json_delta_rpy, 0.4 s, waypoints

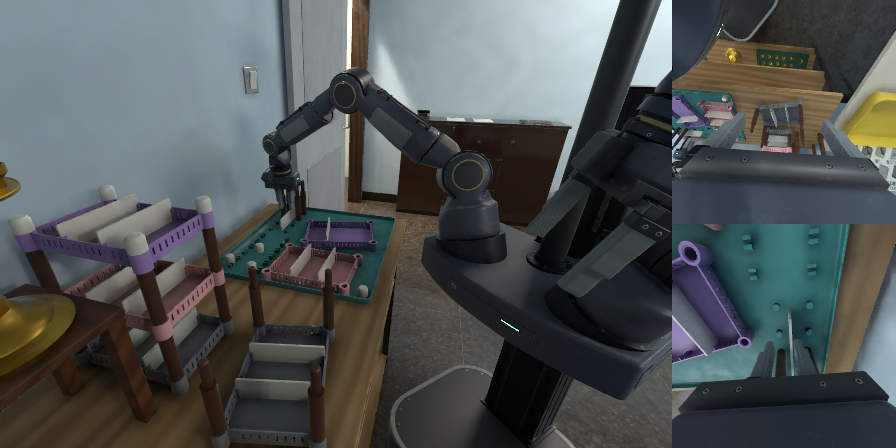R 347 -679 852, -10 -9 -99, 72 -70 -1, 28. L 337 156 1104, 29 -29 -91, 71 70 0, 110. Base. Camera 683 299 1273, -43 -79 -43, -88 48 0

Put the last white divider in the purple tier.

{"right": {"position": {"x": -5.5, "y": -26.1, "z": -18.1}, "rotation": {"roll": -0.3, "pitch": -0.3, "yaw": -0.4}}, "left": {"position": {"x": 0.1, "y": 0.1, "z": 0.0}}}
